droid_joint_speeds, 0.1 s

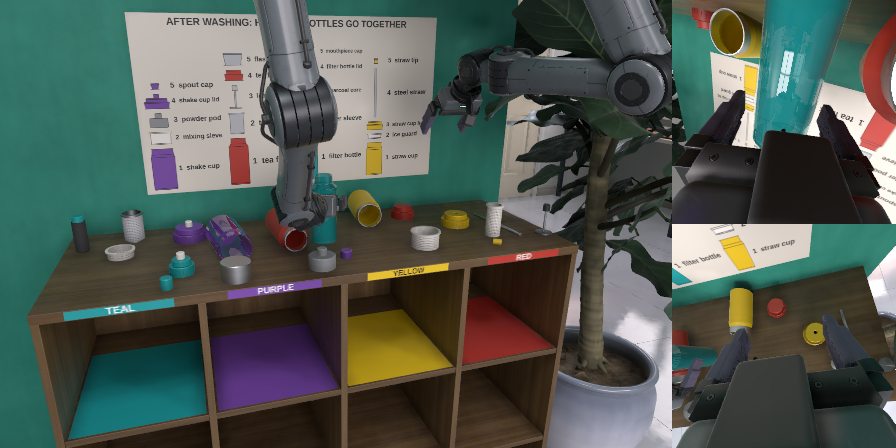R joints -28 21 -6 129 1 -55 22, 413 -270 1184, 70 -2 -71, -3 -100 0, 94. L joints -14 -8 -1 65 -27 22 156, 436 44 1009, 89 -43 -15, 43 90 0, 94. Torso joints 768. Base. Camera -744 362 1354, 91 -27 -32, -29 -96 0

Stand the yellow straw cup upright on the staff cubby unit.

[0.53, -0.23, -0.42, -0.44, 0.21, -0.47, -0.13, 0.00, -0.23, 0.05, 0.05, 0.29, -0.08, -0.05, 0.03, 0.00, 0.000, 0.000, 0.000, 0.00]
